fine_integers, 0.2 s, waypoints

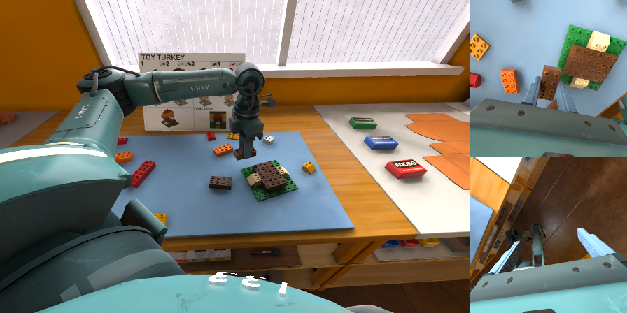R 359 -319 300, 0 0 -100, 0 -100 0, 110. L 446 285 75, 0 0 -100, -52 -85 0, 30. Base. Head 38 41. Camera 96 52 418, 59 46 -66, 61 -79 0
35892,-31901,30049,31413,9,3,11000,44552,28514,7468,-30210,8494,26,3032,0,0,0,6602,7195

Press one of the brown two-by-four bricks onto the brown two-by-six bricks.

35889,-31921,30031,31422,4,6,11000,45652,23672,7368,-30174,8620,30,11,10,-10,0,6589,7194
